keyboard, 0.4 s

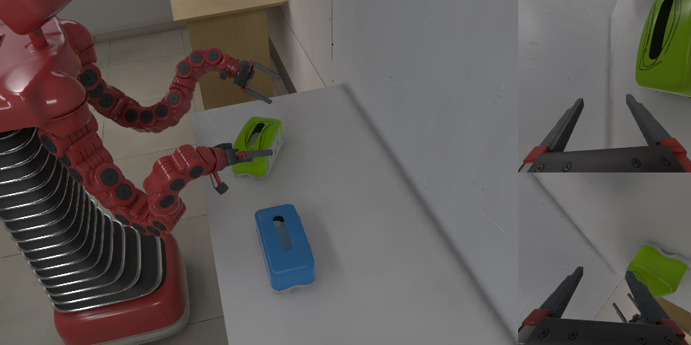R -87 884 1078, 72 43 55, -68 57 46, 80. L -37 868 1407, 81 27 -51, -41 89 -19, 80. Camera 1033, -6 66 75, 100 10 0

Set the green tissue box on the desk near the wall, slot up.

R> d1 f23 w1 q1 L> f23 w1
